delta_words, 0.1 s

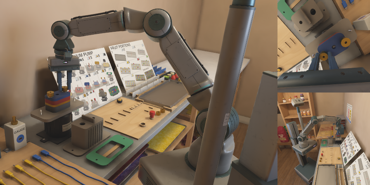R -267 365 958, 1 100 0, -87 0 -49, 24. Base. Camera 563, 3 35 93, 100 -9 0

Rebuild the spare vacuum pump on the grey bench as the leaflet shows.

R right 0 cw 29 close 24 B500500500
